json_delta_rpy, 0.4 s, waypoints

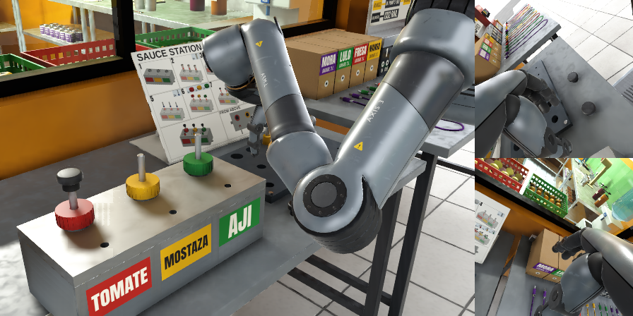R 432 -396 467, -1 0 -100, 90 -43 -1, 96, tips 17 -13 122, 29 106 123, 6 107 125, -18 107 121. L 376 165 165, 0 1 -100, 14 99 1, 52, tips 17 -12 124, 27 -81 124, 6 -81 125, -13 -40 66. Base. Camera -67 908 543, 51 -74 -43, -82 -58 3

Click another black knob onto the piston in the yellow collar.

{"right": {"position": {"x": 0.0, "y": 0.1, "z": -0.1}, "ring": {"ring_x": 0.0, "ring_y": -0.1, "ring_z": 0.0}}, "left": {"position": {"x": -47.9, "y": -63.0, "z": -94.5}, "rotation": {"roll": -0.4, "pitch": 0.1, "yaw": -18.3}, "grip": 0.55, "thumb": {"thumb_x": 0.1, "thumb_y": -0.1, "thumb_z": 0.0}, "index": {"index_x": 0.1, "index_y": -0.2, "index_z": 0.0}, "middle": {"middle_x": 0.0, "middle_y": 0.3, "middle_z": 0.0}, "ring": {"ring_x": -0.2, "ring_y": -0.4, "ring_z": -0.3}}}
